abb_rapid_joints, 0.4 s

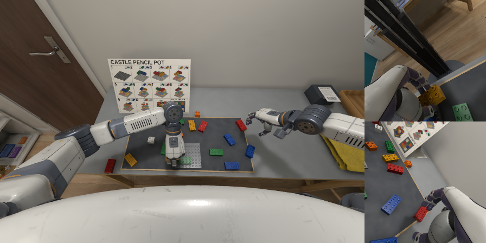R joints 48 86 -78 120 62 -29 15, 426 -338 142, -1 0 -100, 87 49 -1, 54, tips 15 12 124, 23 82 125, 6 81 125, -10 40 66, -21 39 60. L joints 47 21 -76 97 86 -101 -102, 324 40 77, -1 0 -100, 100 5 -1, 26, tips 15 -25 124, 24 -66 125, 6 -65 125, -10 -41 61, -21 -40 55. Torso joints 759. Base. Head -1 58. Camera 119 -1 696, 53 -1 -85, -2 -100 0
T_ROB_R: MoveAbsJ [47.9,86.5,-78.2,120.2,61.8,-29.5,14.9], vmax, fine, tool0;
T_ROB_R: g_MoveTo 54.2;
T_ROB_R: Set_thumb [15.1,12.3,124.1];
T_ROB_R: Set_index [23.5,81.7,125.1];
T_ROB_R: Set_middle [6.5,81.2,125.2];
T_ROB_R: Set_ring [-9.7,40.3,65.9];
T_ROB_R: Set_little [-21.4,39.3,59.7];
T_ROB_L: MoveAbsJ [46.6,20.6,-76.2,96.6,86.1,-100.6,-102.5], vmax, fine, tool0;
T_ROB_L: g_MoveTo 26.1;
T_ROB_L: Set_thumb [15.4,-24.7,123.8];
T_ROB_L: Set_index [23.7,-66.3,124.9];
T_ROB_L: Set_middle [5.7,-65.4,125.3];
T_ROB_L: Set_ring [-9.7,-40.5,60.7];
T_ROB_L: Set_little [-20.8,-40.2,55.2];
Set_torso [759.3];
Set_base [0.0,0.0,0.0];
Set_head [-1.2,57.9];

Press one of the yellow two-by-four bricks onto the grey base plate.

T_ROB_R: MoveAbsJ [47.9,86.5,-78.2,120.3,61.9,-29.4,14.9], vmax, fine, tool0;
T_ROB_R: g_MoveTo 54.0;
T_ROB_R: Set_thumb [15.1,12.4,124.2];
T_ROB_R: Set_index [23.5,81.6,125.1];
T_ROB_R: Set_middle [6.5,81.8,125.2];
T_ROB_R: Set_ring [-9.8,40.4,65.7];
T_ROB_R: Set_little [-21.2,39.3,59.8];
T_ROB_L: MoveAbsJ [54.4,5.6,-80.8,76.8,89.1,-99.6,-108.6], vmax, fine, tool0;
T_ROB_L: g_MoveTo 11.5;
T_ROB_L: Set_thumb [17.0,-46.0,117.3];
T_ROB_L: Set_index [21.8,-55.2,121.9];
T_ROB_L: Set_middle [5.4,-54.1,121.0];
T_ROB_L: Set_ring [-9.7,-41.0,57.3];
T_ROB_L: Set_little [-21.1,-40.9,52.3];
